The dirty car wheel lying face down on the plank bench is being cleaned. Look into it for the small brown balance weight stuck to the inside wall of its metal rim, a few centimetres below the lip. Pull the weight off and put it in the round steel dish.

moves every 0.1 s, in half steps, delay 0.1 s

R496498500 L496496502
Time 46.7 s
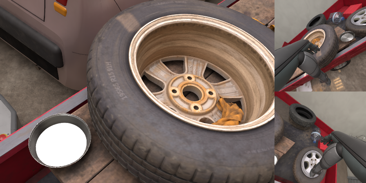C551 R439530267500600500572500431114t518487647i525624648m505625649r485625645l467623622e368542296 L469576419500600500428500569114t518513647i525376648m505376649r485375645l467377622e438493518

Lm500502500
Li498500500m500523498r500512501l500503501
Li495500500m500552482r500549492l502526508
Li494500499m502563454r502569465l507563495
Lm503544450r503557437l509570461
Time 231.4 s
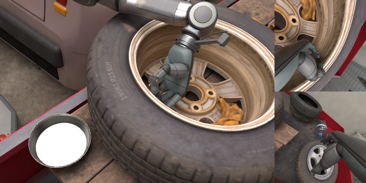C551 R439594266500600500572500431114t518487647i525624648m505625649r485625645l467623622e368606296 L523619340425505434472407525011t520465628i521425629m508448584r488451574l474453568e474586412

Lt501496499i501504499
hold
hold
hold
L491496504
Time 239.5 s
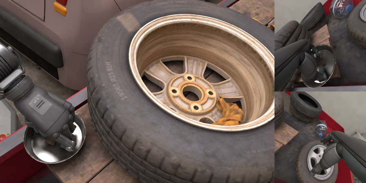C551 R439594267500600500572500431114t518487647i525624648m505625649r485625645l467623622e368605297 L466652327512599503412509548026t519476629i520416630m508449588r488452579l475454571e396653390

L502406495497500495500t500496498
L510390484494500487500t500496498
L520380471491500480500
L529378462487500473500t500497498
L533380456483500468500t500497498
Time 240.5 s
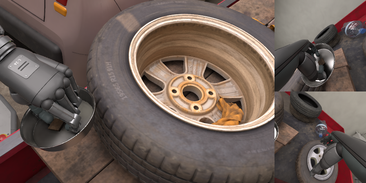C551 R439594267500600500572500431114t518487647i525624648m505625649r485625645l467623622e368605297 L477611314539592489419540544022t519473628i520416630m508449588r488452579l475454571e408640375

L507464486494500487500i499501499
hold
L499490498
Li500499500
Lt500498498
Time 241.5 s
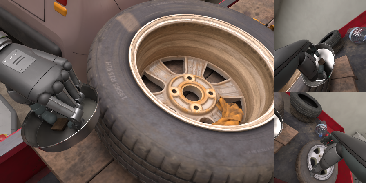C551 R439594267500600500572500431114t518487647i525624648m505625649r485625645l467623622e368606297 L479605311546588485423548542022t520472628i520417629m508449588r488452579l475454571e408639373

L475548522510500517500
L468568537514500525500
L464582545516500530500
L459596550518500534500
L458602548518500534500t499498498
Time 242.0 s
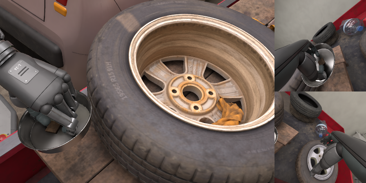C551 R439594267500600500572500431114t518487647i525624648m505625649r485625645l467623622e368606297 L472622319529596494416528546022t520473628i520417629m508449588r488452579l475454571e405643378

L468606541516500530500
L479604532514500525500
L491596519510500517500
L498584510i499499501
L500568504
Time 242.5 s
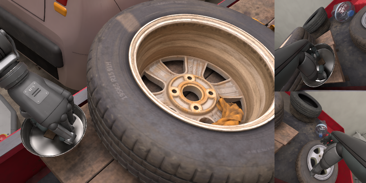C551 R439594267500600500572500431114t518487647i525624648m505625649r485625645l467623622e368605296 L468644325513599503413509548022t520473628i520417630m508449588r488452579l475454571e401650386

L501554502
L499538503i499499500
L498526501t499498497
L498516501
L498510501
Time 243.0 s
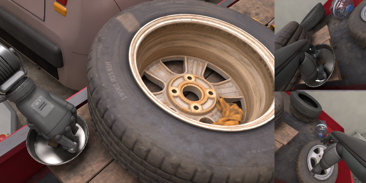C551 R439594267500600500572500431114t518487647i525624648m505625649r485625645l467623622e368605296 L468653326512599504412509548022t520473628i520417630m508449588r488452579l475454571e397653390

Li499499500
hold
hold
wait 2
Lt500499500i500502501
L498498501500500500500t500496499i500503499m500500499r500500499l500499499
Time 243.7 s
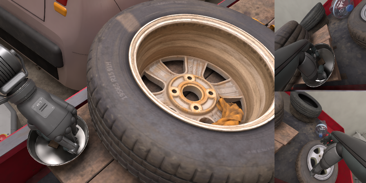C551 R439594267500600500572500431114t518487647i525624648m505625649r485625645l467623622e368606296 L468654326512599503412509548022t520473628i520416629m508449588r488452579l475454571e397653391

Lm500500498r500499497l500499498
Lt500495499i500503499m500500497l500499498
Li500502500m500500497r500499497l500500498
Li500502500
Lt500495498i500502500m500500498r500500498l501500498
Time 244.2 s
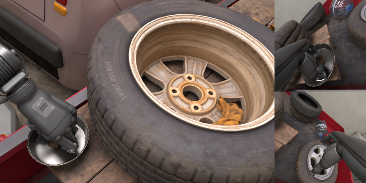C551 R439594267500600500572500431114t518487647i525624648m505625649r485625645l467623622e368606296 L468654326511599503412508548019t520471628i521420628m508448585r488451576l474453568e397653391

Lt500498499i499498501m499500504r500500502l500500502
Ll500500502
L497494499i500498501
Lt500498499r500500502l501500502
L497494499
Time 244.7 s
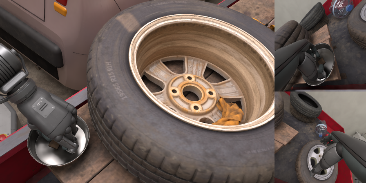C551 R439594267500600500572500431114t518487647i525624648m505625649r485625645l467623622e368605296 L468654326511599503413508548019t520470629i520419629m507449588r488451577l474453569e397653391

L498494501r500501502
L498494501t500498498
L496496502500500500500
L496492502
L496484502t500497498
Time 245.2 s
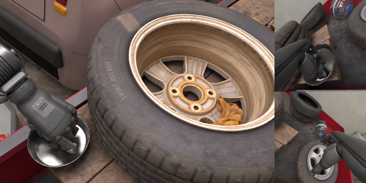C551 R439594267500600500572500431114t518487647i525624648m505625649r485625645l467623622e368605296 L468654326511599503412508548018t520470629i521419630m507449588r488452579l475453571e397653390

L496474502
L496472500
L497478499
hold
L498494501
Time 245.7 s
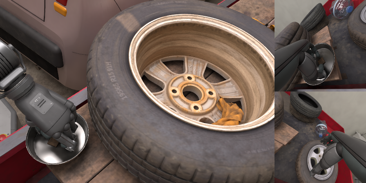C551 R439594267500600500572500431114t518487647i525624648m505625649r485625645l467623622e368605297 L467650326511599503412508548018t520469628i521419630m507449588r488452579l475453571e399652389

Lt500498498
hold
hold
L498506501t499498498
L498516501
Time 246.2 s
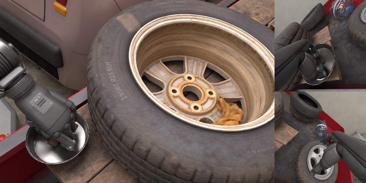C551 R439594267500600500572500431114t518487647i525624648m505625649r485625645l467623622e368605297 L467650326511599503412508548018t521469628i521419630m507449588r488452579l475453571e398652389

L496518502
hold
hold
Li499500500
hold
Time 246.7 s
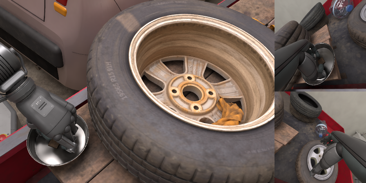C551 R439594267500600500572500431114t518487647i525624648m505625649r485625645l467623622e368605297 L467653326511599503412508548018t520469628i521419629m507449588r488452579l475453571e397653390

hold
Lt501500500i500492500
Lt501500500i503506502
Lt499500500i503506503
Lt499499499i503506502
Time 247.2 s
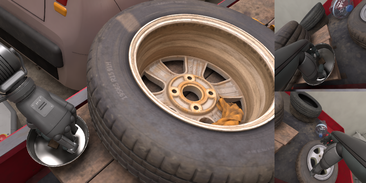C551 R439594267500600500572500431114t518487647i525624648m505625649r485625645l467623622e368605296 L467653326511599503412508548019t521471629i522420631m507448588r488452579l475453571e397653390

Li502506502
Li501506502
Li500506501
Li500506501
Li500506501
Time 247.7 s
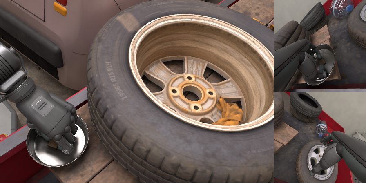C551 R439594267500600500572500431114t518487647i525624648m505625649r485625645l467623622e368605296 L467653326511599503412508548015t520471630i524428634m507448588r488452579l475453571e397653390

Li500506501
Li500506501
Li499506501
Li499504501
Li499500502
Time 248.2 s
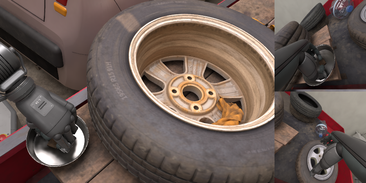C551 R439594267500600500572500431114t518487647i525624648m505625649r485625645l467623622e368605296 L467652326512599503412509548013t521473631i524435636m507448588r488452579l475453571e397653390

Lt500499500i499491502
Li499488505
L498500501i501488505
Lt500500499i503488505
Li503488505
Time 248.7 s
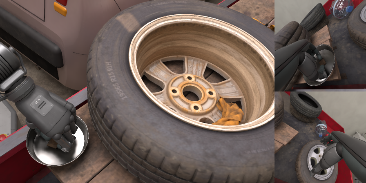C551 R439594267500600500572500431114t518487647i525624648m505625649r485625645l467623622e368606297 L467652326512599503413509548015t522472632i524430637m507448588r488452579l475453571e397653390

Li502488504
Li500488504
Li498487503
Li496487503
Li496487503
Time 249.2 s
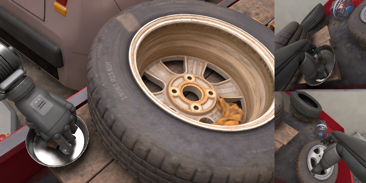C551 R439594267500600500572500431114t518487647i525624648m505625649r485625645l467623622e368606297 L467652326512599503413509548020t522473632i524420639m507448588r488452579l475453571e397653390

Li496487502
Li498489502
Li501494502
Li504502502
Li504506502
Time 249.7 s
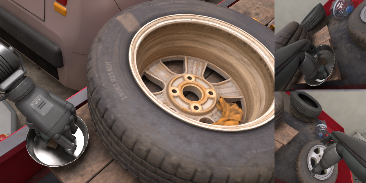C551 R439594267500600500572500431114t518487647i525624648m505625649r485625645l467623622e368605296 L467652326512599503413509548026t522473632i521410640m507448588r488452579l475453571e397653390

L499502498505500506500i504506502
L499502498509500514500i504506502
L499502498511500519500i503506502
L500504500512502521500i500506502
L499504498513502523500i498505502
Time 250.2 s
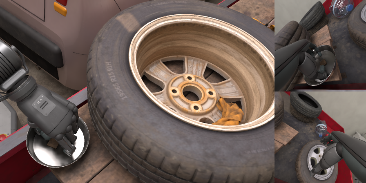C551 R439594267500600500572500431114t518487647i525624648m505625649r485625645l467623622e368605296 L468651325508600505412505547025t522474632i526413642m507448588r488452579l475453571e401651389

L498506501513502523500i496504502
Li496501502
Li496497502
L495510504i497489502
Li500487502
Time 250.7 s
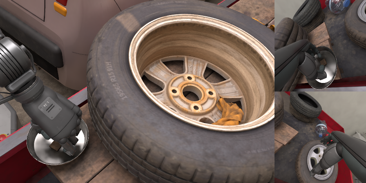C551 R439594266500600500572500431114t518487647i525624648m505625649r485625645l467623622e368606296 L468650325498599510413493548022t521472631i521416644m507448588r488452579l475453571e410647387

Li503487502
R500500500 Li505487502
L499506503i505487501
L497496503i506487501
L493480503503500501500i504487501
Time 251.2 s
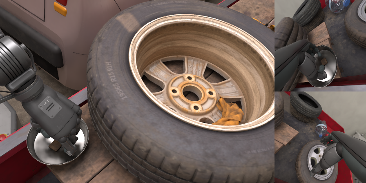C551 R439594267500600500572500431114t518487647i525624648m505625649r485625645l467623622e368606296 L468650326497599511413492548026t521473631i525409644m507448588r488452579l475453571e410647387

L486462504498500496500i500492501
R496496502 L485456505497500495500i496503501
L486466504i497506502
Li499506502
Li500506502
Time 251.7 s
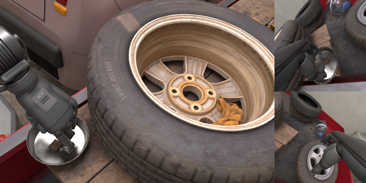C551 R439594267500600500572500431114t518487647i525624648m505625649r485625645l467623622e368606296 L466644326499600510412495548028t521472631i525404647m507448588r488452579l475453571e409646385

Li500506502
Li500506501
hold
hold
L500498500
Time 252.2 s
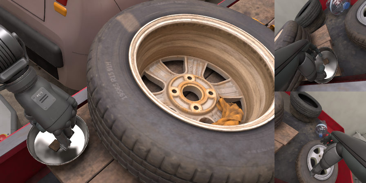C551 R439594267500600500572500431114t518487647i525624648m505625649r485625645l467623622e368606296 L466644326499599510412494548024t521472631i525412649m507448588r488452579l475453571e410646385

L503500501
L504500500
hold
hold
hold
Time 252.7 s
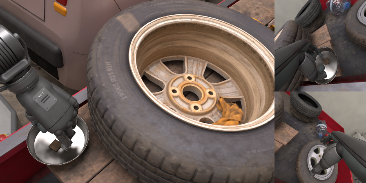C551 R439594267500600500572500431114t518487647i525624648m505625649r485625645l467623622e368606296 L466644326499599510412494548024t521472631i525412649m507448588r488452579l475453571e410646385

L497476499497500493500
L497452497493500485500
L496422491487500477500
L498402486484500470500
L505392478482500466500
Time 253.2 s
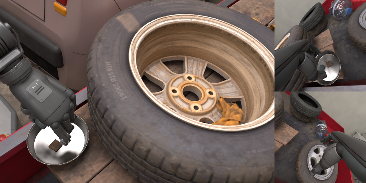C551 R439594267500600500572500431114t518487647i525624648m505625649r485625645l467623622e368606296 L467635325508600505412504548024t521472631i525412649m507448588r488452579l475453571e409645383

L513392472481498465500
L523396463481500463500
L530404460481500465500
L535414455484500465500
L536426455486500469500
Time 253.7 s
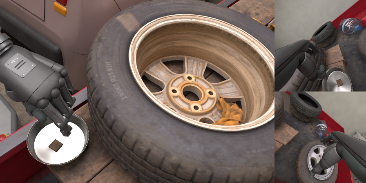C551 R439594266500600500572500431114t518487647i525624648m505625649r485625645l467623622e368606296 L472613317533594492417533545024t521472631i525412649m507448588r488452579l475453571e407641375

L533444461486500475500
L526458470489500481500
L514476483
hold
hold
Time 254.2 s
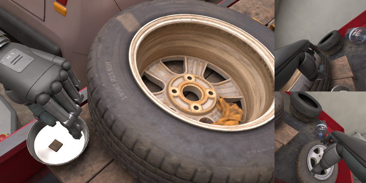C551 R439594267500600500572500431114t518487647i525624648m505625649r485625645l467623622e368606296 L479603310546587485423548542024t521472631i525412649m507448588r488452579l475453571e409637371

L498498501499500498500
hold
hold
hold
hold
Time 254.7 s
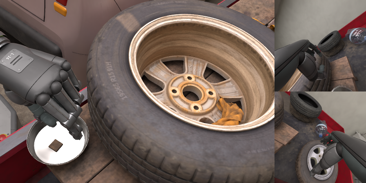C551 R439594267500600500572500431114t518487647i525624648m505625649r485625645l467623622e368606296 L479603309547587484423549542024t521472631i525412649m507448588r488452579l475453571e408638371

hold
hold
hold
hold
hold
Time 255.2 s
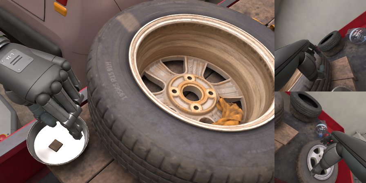C551 R439594267500600500572500431114t518487647i525624648m505625649r485625645l467623622e368606296 L479603309547587484423549542024t521472631i525412649m507448588r488452579l475453571e408638371

done
